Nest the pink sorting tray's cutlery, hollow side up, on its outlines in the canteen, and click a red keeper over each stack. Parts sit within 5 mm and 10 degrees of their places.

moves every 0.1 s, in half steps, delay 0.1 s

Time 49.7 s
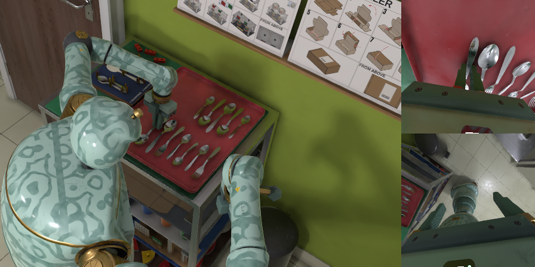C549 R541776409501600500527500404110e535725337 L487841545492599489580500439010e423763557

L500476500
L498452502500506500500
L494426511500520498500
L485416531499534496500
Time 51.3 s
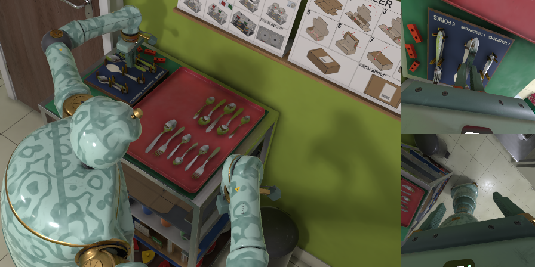C549 R541776409501600500527500404110e535725337 L458822605499600502451501413010e408759552

hold
L498502502502502500500
hold
hold
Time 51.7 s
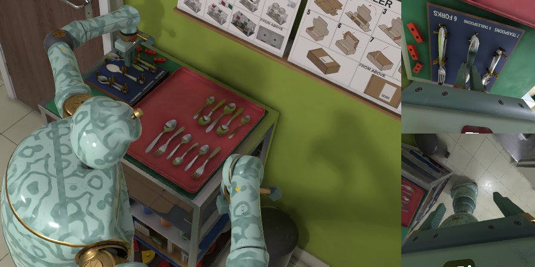C549 R541776409501600500527500404110e535725337 L457824608499600503447502415010e410760553

L498512498500498500500
L495522497498498500500
L497524496
L498522498
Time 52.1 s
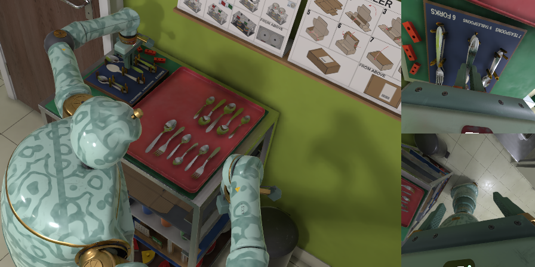C549 R541776409501600500527500404110e535725337 L456827607499600502448501415010e410760553

L500522500e502508502
L500522500e505510503
L500522500
L500520500
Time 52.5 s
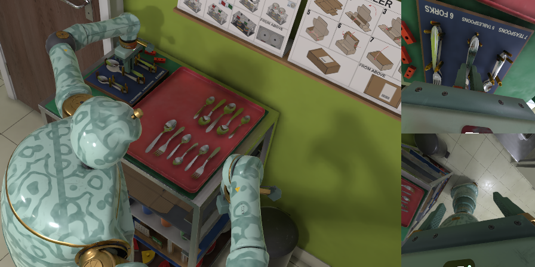C549 R541776409501600500527500404110e535725337 L457833607499600502448501415010e411761553

L500514498
L500508500
L498504500
L498502500500500500510
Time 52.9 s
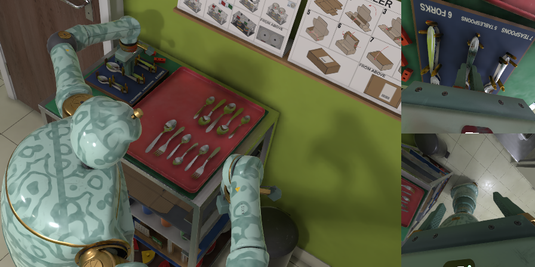C549 R541776409500600500527500404110e535725337 L457836607499600502448501415010e412762553

hold
hold
hold
L500496498
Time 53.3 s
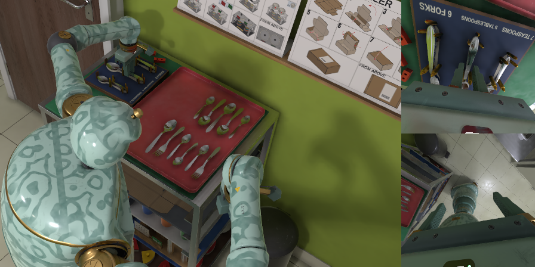C549 R541776409500600500527500404110e535725337 L456836607499600502448501415020e412762554

L500478498
L501458496
L510446476500510500500
L520446450498524500500
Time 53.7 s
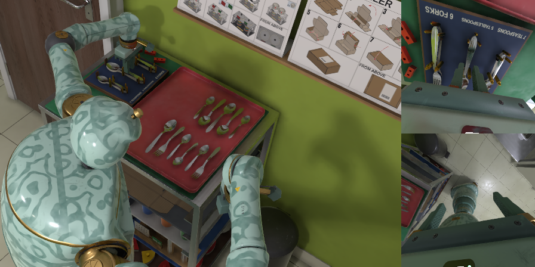C549 R541776409500600500527500404110e535725337 L457830606499600502447501415020e410761553

L531464420498538500500
L541484397498552500500e471500487
L545494387496560501500e482504491
L545498385496566501500e491502495
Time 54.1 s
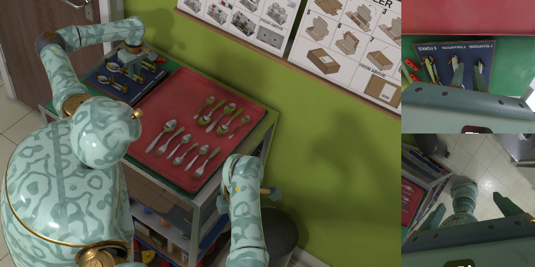C549 R541776409500600500527500404110e535725337 L464823588499600503423501437020e404760550

L545502383496570501500e500502500
L547502382496572501500e513502506
L547502382496572501500e520504511
L547502382496572501500e531504515
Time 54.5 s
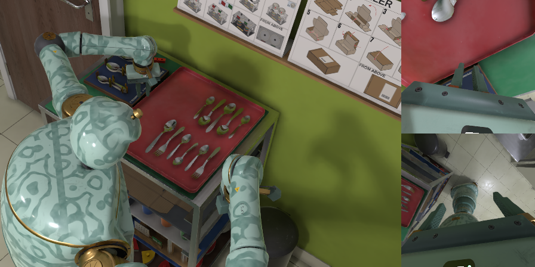C549 R541776409500600500527500404110e536725337 L474823562499600502401500484020e403760550

L547502382496570501500e546502520
L545510385496564501500e559506524
L541532397498556498500
L532552417498546498500
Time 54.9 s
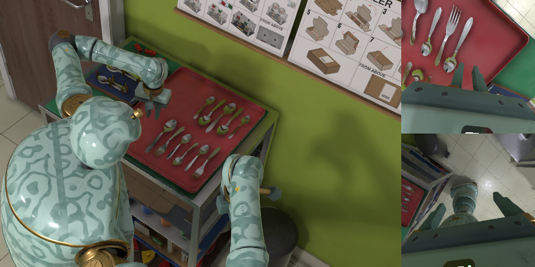C549 R541776409501600500527500404110e535725337 L484825538500600501406499534020e413761554

L517554448498532500500
L506544477498518500500
L501524494498508500500
L500508498
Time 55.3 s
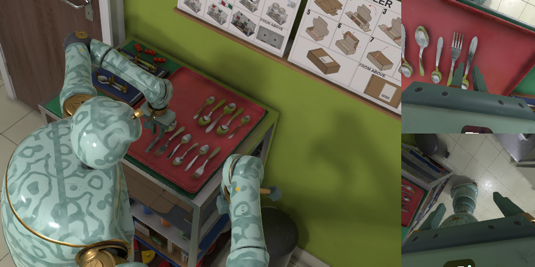C549 R541776409501600500527500404110e535725337 L488835528500600501415499553020e423763557

hold
hold
L496508501
L494516499498502498500
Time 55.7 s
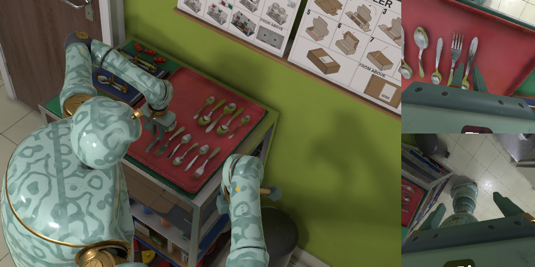C549 R541776409500600500527500404110e535725337 L488836528500600500415500553020e424763557

L494520499
L498520500
L500516500
L500510498
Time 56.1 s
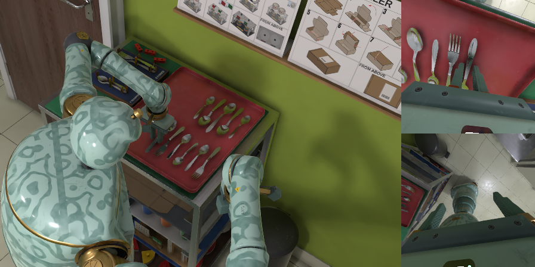C549 R541776409500600500527500404110e535725337 L487840528501600499416501554020e424764557

hold
L500500500500500500487
hold
hold
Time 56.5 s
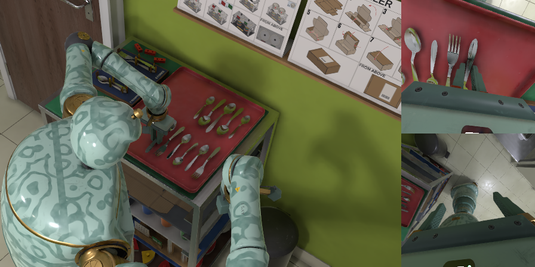C549 R541776409501600500527500404110e535725337 L487841528500600499416501554011e424764557

hold
L498496500
L498478500500500500496
L498456500500496500500
L496430511500484500500
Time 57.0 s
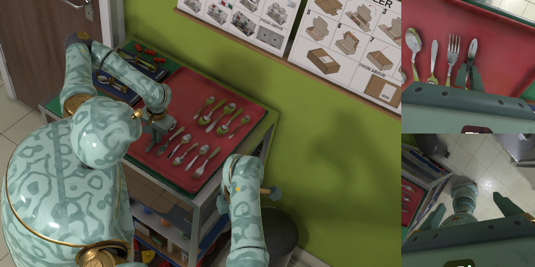C549 R541776409500600500527500404110e535725337 L487839528501600499416501554011e423763557

L489416530500472498500
L474428561498458498500
L463452592498446498500e427496476
L458476609498440498500e437502474
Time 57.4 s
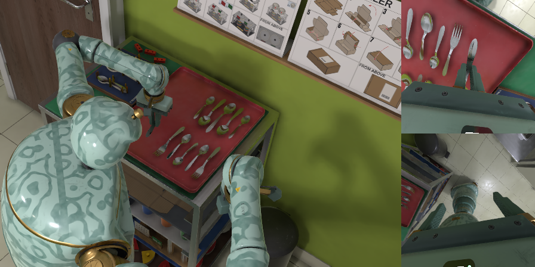C549 R541776409500600500527500404110e535725337 L484824535502600499406502535011e413761554

L456492611498436498500
L455500613496432499500
L455502613496430499500
L455500613498430498500e486502492
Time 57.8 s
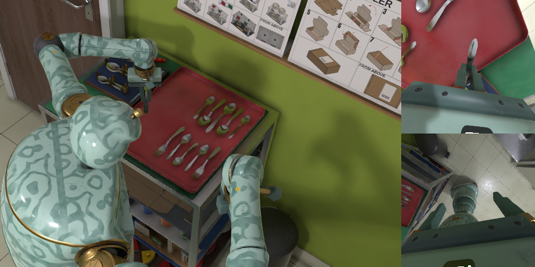C549 R541776409500600500527500404110e535725337 L475821560504600496401504487011e402760549

L457500613498432498500e498504498
L457500613496434499500e509498505
L456502611496438499500e518502511
L460506606498448500500
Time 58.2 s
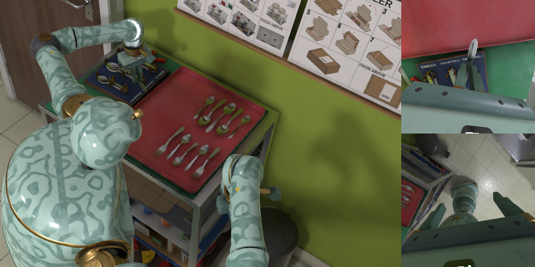C549 R541776409501600500527500404110e535726337 L466821585508600495421503439011e401760548

L464510596498458500500
L473518568498470502500
L484520539500482502500
L493512517
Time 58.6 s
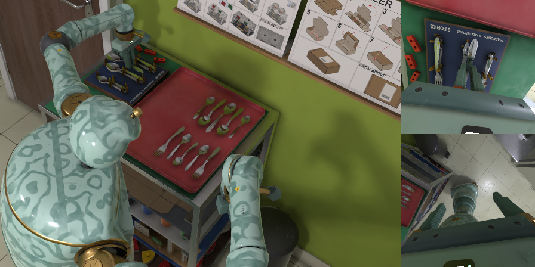C549 R541776409501600500527500404110e535725337 L458823605510599494444500417011e408761552

L497504505
hold
hold
L502510500
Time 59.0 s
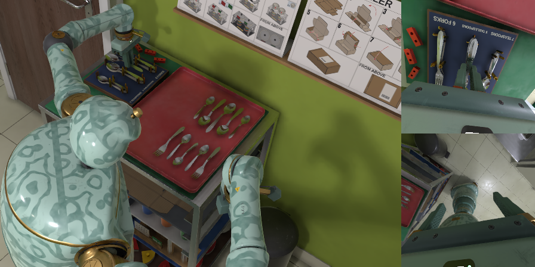C549 R541776409501600500527500404110e535725337 L457825607509599495447501415011e409761552

L502522500500500502500
L502528500
L500528498
L500526498
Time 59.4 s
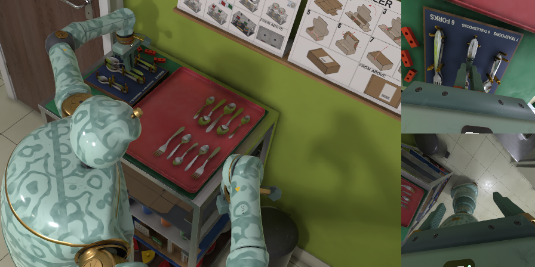C549 R541776409500600500527500404110e535725337 L458830607509599495447500415011e410761553

L500524500
L500518500
L500510500
L500504500
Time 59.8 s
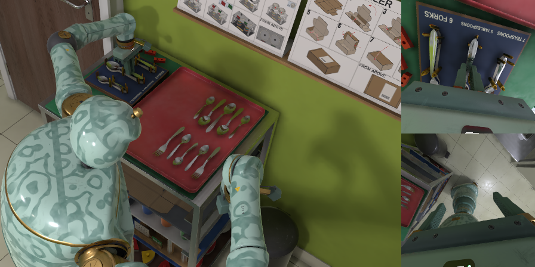C549 R541776409500600500527500404110e535725337 L458835607509599495447500415011e412761553

L500502498500500500510
L500502498498500500507
hold
L498500500
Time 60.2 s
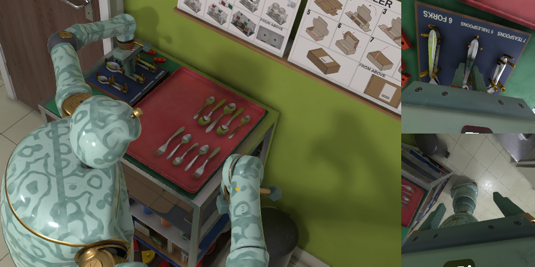C549 R541776409500600500527500404110e535725337 L458836607509599494447499415018e412761554

L498496500
L500478500
L504460497502502500500
L520448486504510499500
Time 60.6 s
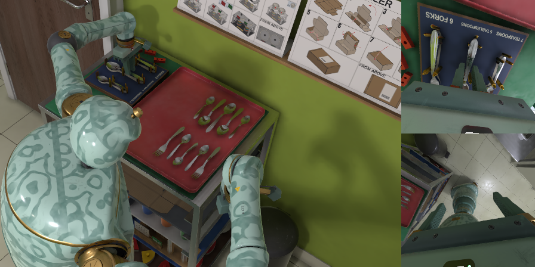C549 R541776409500600500527500404110e535725337 L458832607509599494447500415018e412761554

L542448474504522499500
L570464461506538499500
L593482449508550499500
L602494442510560500500
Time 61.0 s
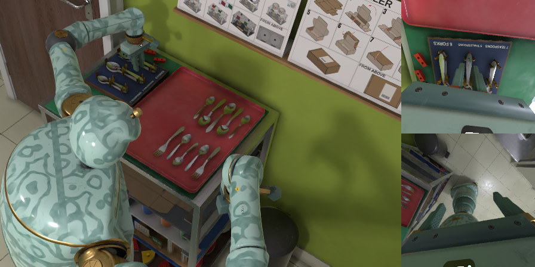C549 R541776409501600500527500404110e535725337 L469823600508600497430504429018e411760553

L602498442512566500500
L602500442510568500500
L602500442511570502500
L602500444513572502500
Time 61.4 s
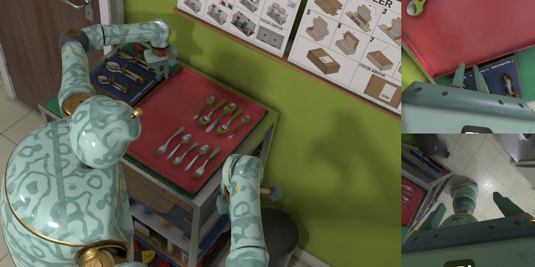C549 R541776409501600500527500404110e535725337 L492823587507600502404508473018e421761556

L602500442513570502500
L602504442511566504500
L598510444509562505500
L583532453509552505500e579508496
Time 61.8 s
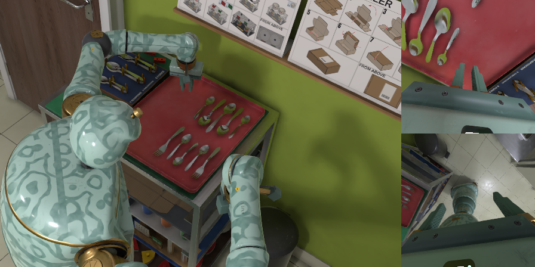C549 R541776409501600500527500404110e535725337 L515824575507599508404505526018e438762558

L563552463507542503500
L537550479504528501500
L513540492504516499500
L500522498502506500500
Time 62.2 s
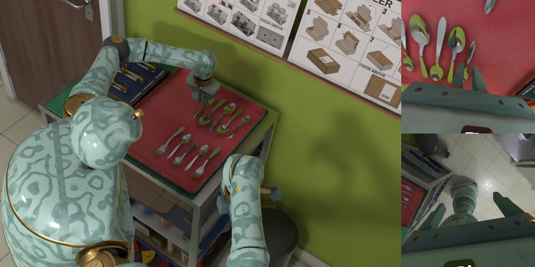C549 R541776409500600500527500404110e535725337 L527834568506599510415500552018e452765557

hold
hold
hold
hold
hold
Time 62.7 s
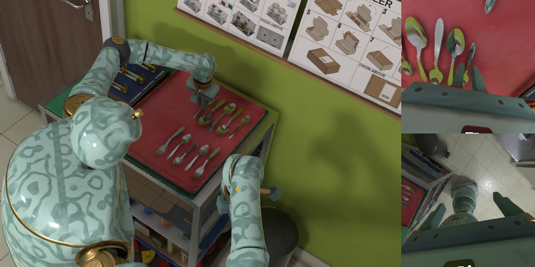C549 R541776409500600500527500404110e535725337 L527836568507599511415500553018e452766557

hold
L498498500
hold
L500498500
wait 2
L498508498500502500500
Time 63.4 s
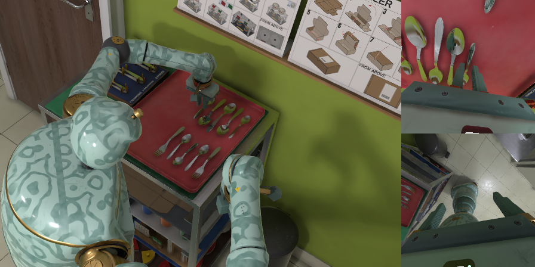C549 R541776409500600500527500404110e535725337 L527835568507599511415500553018e452766557

L497520496
L498524498
L498520500
L498514500500500498500
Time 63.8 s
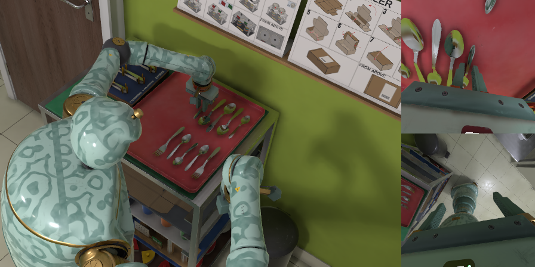C549 R541776409500600500527500404110e535725337 L526840568507599511416500554018e453768557

L500508500
L500504500
L500502498500500500489
hold
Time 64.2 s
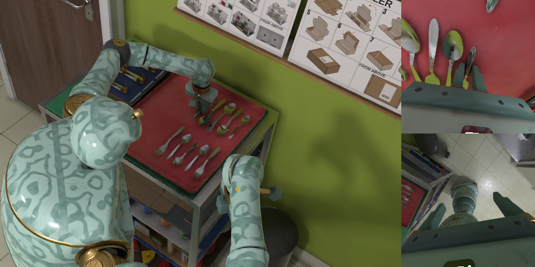C549 R541776409500600500527500404110e535725337 L527841568508599511416501554018e453768557

hold
L498498500500500500497
L498496500
L500478500
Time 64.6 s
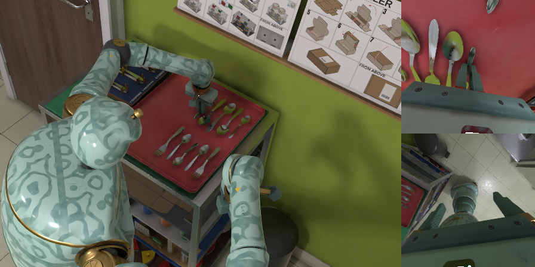C549 R541776409500600500527500404110e535725337 L526841568507599511416501554008e453768557

L498456500500498500500
L486432502498486500500
L469418507496472499500
L434430520496458499500
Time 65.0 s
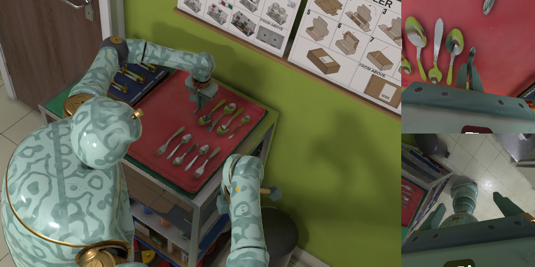C549 R541776409500600500527500404110e535725337 L525833568507599510414501550008e450766558

L404452529494446499500
L388476534492438499500
L382492535492434499500
L382498533492432501500
